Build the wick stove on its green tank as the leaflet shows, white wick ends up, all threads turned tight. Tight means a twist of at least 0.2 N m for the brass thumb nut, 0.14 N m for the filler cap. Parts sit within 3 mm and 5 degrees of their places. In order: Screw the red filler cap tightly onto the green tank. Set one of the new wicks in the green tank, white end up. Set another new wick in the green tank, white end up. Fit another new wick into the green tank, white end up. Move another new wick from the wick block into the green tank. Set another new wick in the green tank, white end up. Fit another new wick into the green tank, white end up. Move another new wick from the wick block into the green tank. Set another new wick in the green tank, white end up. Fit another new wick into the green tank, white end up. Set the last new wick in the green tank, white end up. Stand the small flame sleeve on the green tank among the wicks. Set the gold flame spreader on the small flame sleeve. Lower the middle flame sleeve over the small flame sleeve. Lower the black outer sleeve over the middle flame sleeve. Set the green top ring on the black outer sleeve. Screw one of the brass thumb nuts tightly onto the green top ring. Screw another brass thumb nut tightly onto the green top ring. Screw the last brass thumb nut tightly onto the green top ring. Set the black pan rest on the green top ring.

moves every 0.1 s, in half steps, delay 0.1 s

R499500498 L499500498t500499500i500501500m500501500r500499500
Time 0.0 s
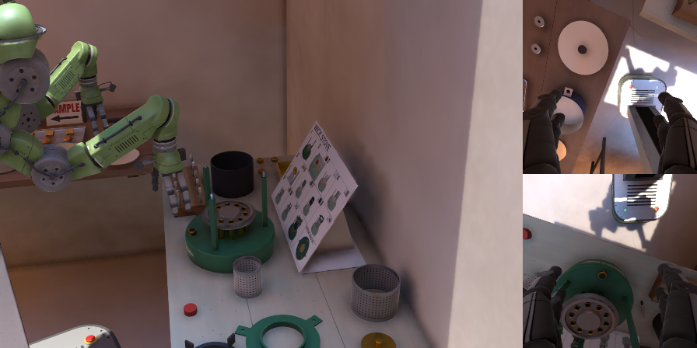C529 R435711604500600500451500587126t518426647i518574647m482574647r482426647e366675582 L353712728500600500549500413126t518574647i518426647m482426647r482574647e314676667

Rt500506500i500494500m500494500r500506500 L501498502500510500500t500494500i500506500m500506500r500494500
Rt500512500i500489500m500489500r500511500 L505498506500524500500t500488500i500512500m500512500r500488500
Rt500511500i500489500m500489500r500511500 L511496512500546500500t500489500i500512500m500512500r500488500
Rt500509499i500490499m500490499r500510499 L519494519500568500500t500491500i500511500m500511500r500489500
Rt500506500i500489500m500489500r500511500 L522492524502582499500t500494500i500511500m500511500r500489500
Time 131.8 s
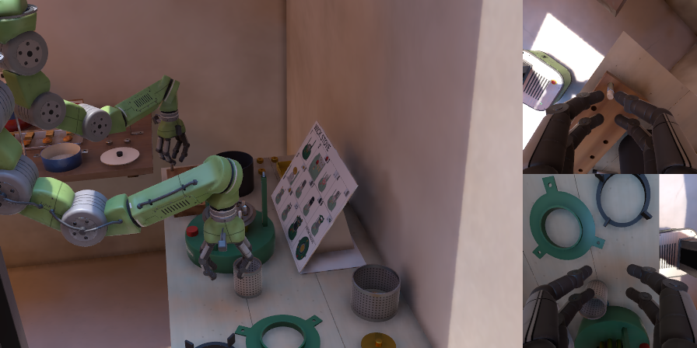C529 R476718531500600500400500496046t518469647i518531647m482531646r482469646e402675523 L421736709500600500570500571012t518513646i518485646m482485646r482515646e373674649

Lt500497500i500504500m500504500r500496500
Li500504500m500504500
Lt500497498i500505498m500504498r500496498
Lt500493497i500510496m500508496r500491496
L499500498t500490495i500514493m500512494r500488494
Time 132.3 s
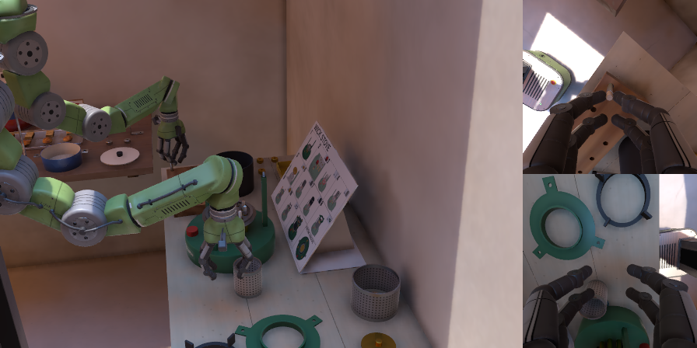C529 R476718531500600500400500496046t518469647i518531647m482531646r482469646e402675523 L421736709500600500570500571006t518510646i518488646m482490645r482509645e373674649

Li500513494m500509496
L499494498t500490496i500514495m500509497
L498478497i500513495r500492497
L499460496
L505442486500498500500i500514494
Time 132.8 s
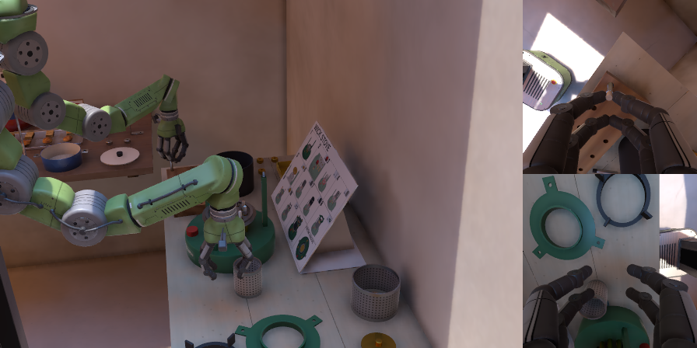C529 R477718531500600499400500496046t518469647i518531647m482531646r482469646e402675523 L421734709500600500570500571005t518509646i518488646m482494644r482506644e372674649

L514434472500496500500
L531440448500494500500
L545452423498492501500
L554460408498492501500
L556460407500490500500
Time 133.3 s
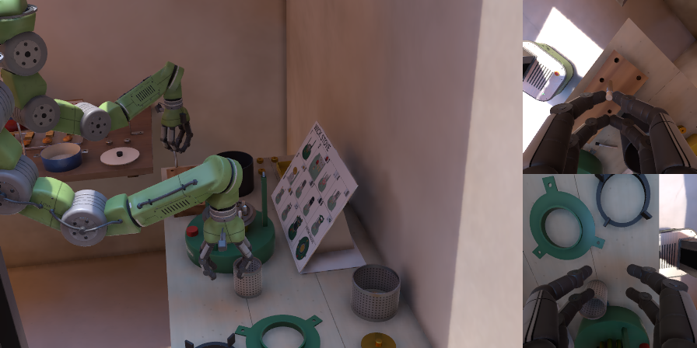C529 R476718531500600499400500496046t518469647i518531647m482531646r482469646e402675523 L429720697500600500566500575004t518509646i518489646m482494644r482506644e374672645

L556460407499490498500
L556460407497490500500
L556460407498490501500
L555460406498490501500
L556460407499492498500
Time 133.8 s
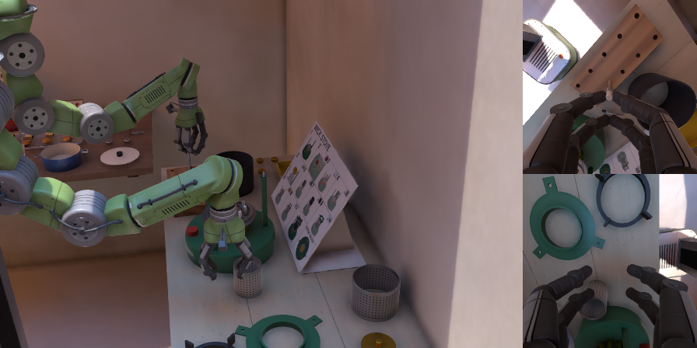C529 R476718531500600499400500496046t518469647i518531647m482531646r482469646e402675523 L444710673500600500559500580004t518509646i518489646m482494644r482506644e379669636

Re503502500 L556460407499492498500e530466473
Re503504500 L556460407499490498500e532456472
L553460407497490500500
L554460408497490500500
L554462408500490500500
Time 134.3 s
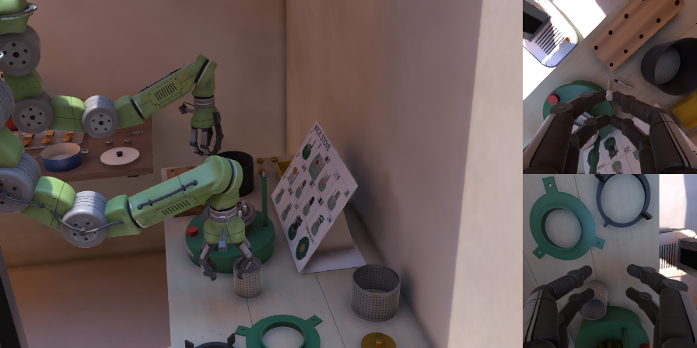C529 R476718531500600500400500496046t518469647i518531647m482531646r482469646e402676523 L460699646500600500551500586004t518509646i518489646m482494644r482506644e389660627

L555472406500490500500t500492496i500513494m500507496r500492496
L554486404499490498500
L547500399499492498500
L537512394499492498500
L528518393499490498500
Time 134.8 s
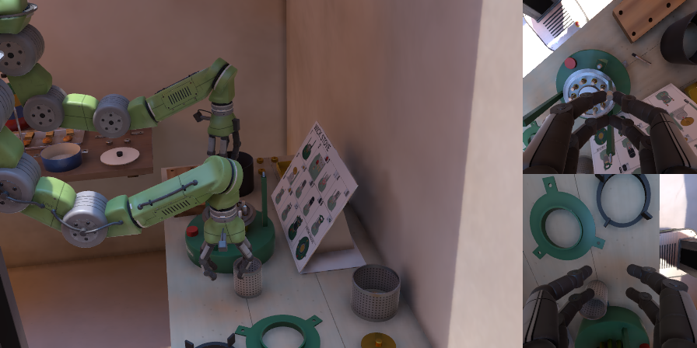C529 R477718531500600500400500496046t518469647i518531647m482531646r482469646e402676523 L473696623499600500545500589005t518510646i518489646m482494644r482506644e399657620

L524518394499490498500t500490496i500513494m500508496r500492496
L521518400499490498500
L519522414499492498500
L512528445
L503532473499498498500
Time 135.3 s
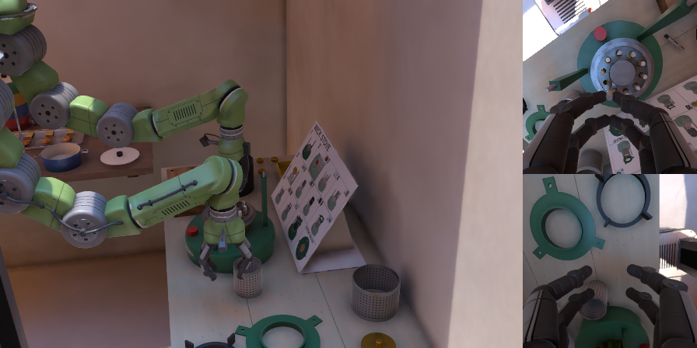C529 R477718531500600500400500496046t518469647i518531647m482531646r482469646e402676523 L479702597499600500537500593004t518509646i518489646m482494644r482505644e405659608

L498522494
hold
L498498504
hold
hold
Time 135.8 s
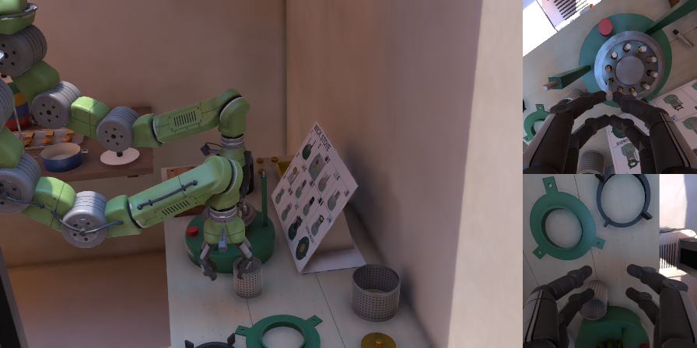C529 R477718531500600500400500496046t518469647i518531647m482531646r482469646e402676523 L480706596500600500537500593004t518509646i518489646m482494644r482505644e405661607

L498502504
L500506507
L499508506
L498510504
L497514502
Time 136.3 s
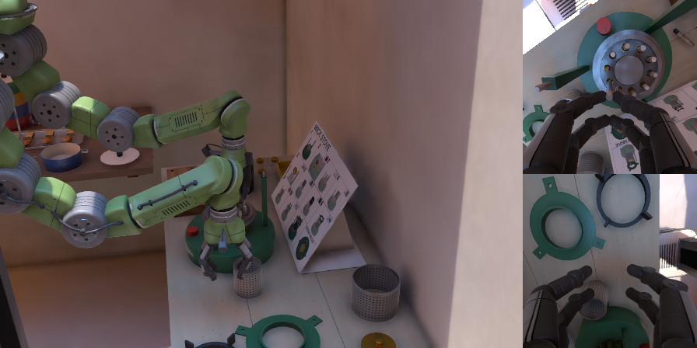C529 R477718531500600500400500496046t518469647i518531647m482531646r482469646e402676523 L480707596500600500537500593004t518509646i518489646m482494644r482505644e405661607

L496520501
L496534501
L496544501
L494552499
L494550499
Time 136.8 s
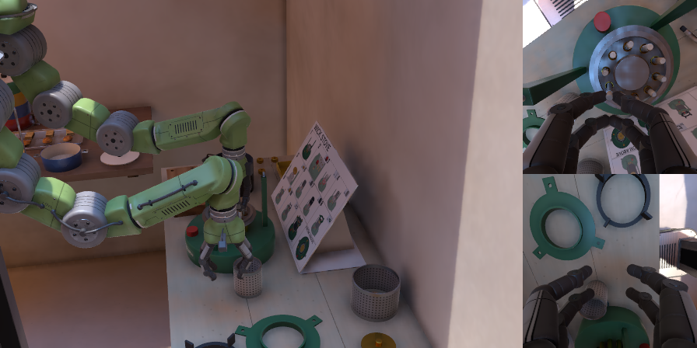C529 R477718531500600500400500496046t518469647i518531647m482531646r482469646e402676523 L480716596500600500537500593004t518509646i518489646m482494644r482505644e404664607

L496536501
L496518501
L496506501
hold
hold
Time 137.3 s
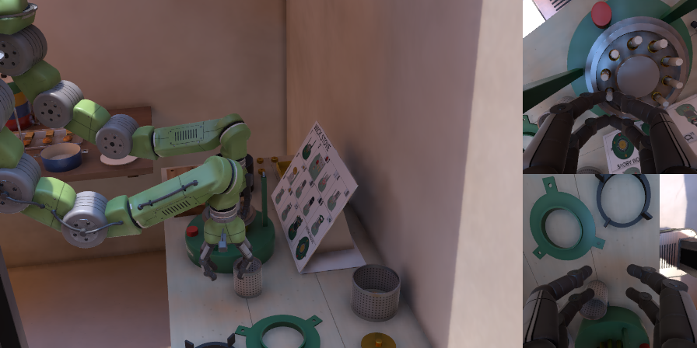C529 R477718531500600500400500496046t518469647i518531647m482531646r482469646e402676523 L480723596500600500537500593004t518509646i518489646m482494644r482505644e403666607

L497500502t500493497i500510496m500506498r500494498
L497502502t500498499i500504499m500502499r500498499
Lt500501500i500499500m500499500r500501500
R498498504t500497500i500503500m500503500r500497500 L496494501t500501500i500499500m500499500r500501500
R503502515502504499500t500492500i500508500m500509500r500491500 L496478501t500502500i500498500m500498500r500502500
R511508532502512499500t500487500i500514500m500514500r500486500 L498460507500502500500t500502500i500498500m500498500r500502500
